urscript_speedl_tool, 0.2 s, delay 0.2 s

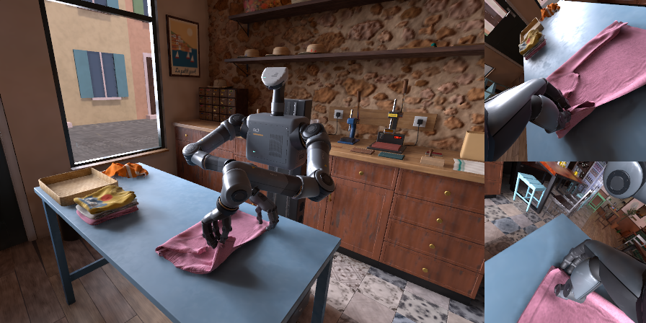R 111 544 904, 1 100 -1, 82 -1 -57, 34, tips 17 22 123, 26 71 125, 6 72 125, -15 72 121. L -56 476 678, 13 99 -11, 80 -17 -58, 0, tips 17 -44 120, 25 -58 125, 6 -57 124, -13 -52 121. Base. Camera 562, 1 30 95, 100 -2 0

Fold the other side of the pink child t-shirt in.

speedl(in_tool([-0.001, -0.010, 0.001, 0.01, -0.01, 0.00]), a=5) # right
rq_move(194) # right
set_thumb([-0.003, 0.024, -0.003]) # right
set_index([0.000, -0.023, 0.000]) # right
set_middle([0.000, -0.030, 0.000]) # right
set_ring([0.001, -0.025, 0.000]) # right
speedl(in_tool([0.000, 0.000, 0.000, 0.00, 0.00, 0.00]), a=5) # left
rq_move(255) # left
set_thumb([0.000, 0.000, 0.000]) # left
set_index([0.000, 0.000, 0.000]) # left
set_middle([0.000, 0.000, 0.000]) # left
set_ring([0.000, 0.000, 0.000]) # left
set_base([0.000, 0.000, 0.00])
